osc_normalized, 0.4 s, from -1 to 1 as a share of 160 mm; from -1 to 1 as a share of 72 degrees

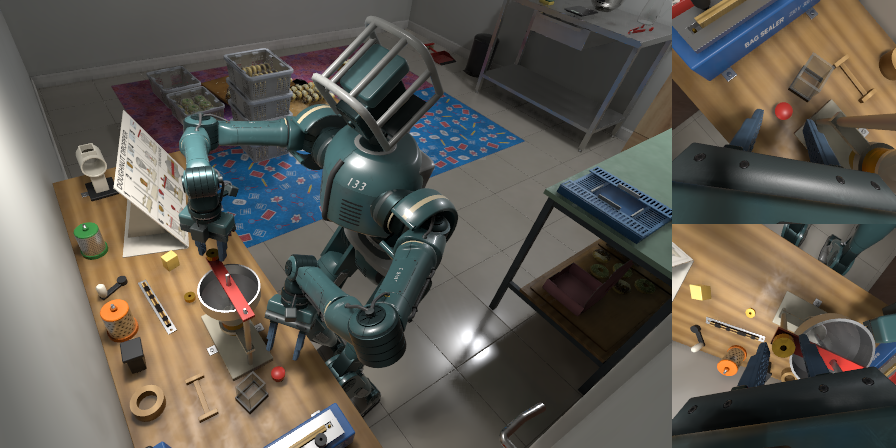R 442 -46 1034, 0 0 -100, -64 77 0, 42. L 377 180 876, 40 31 -86, 61 -79 0, 56. Base. Camera 630 653 1790, -45 -58 -68, -83 55 8

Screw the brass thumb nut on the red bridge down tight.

[0.000, 0.000, 0.000, 0.000, 0.001, 0.014, 0.97, 0.000, 0.000, 0.000, 0.000, 0.000, 0.000, -0.02, 0.000, 0.000, 0.000]
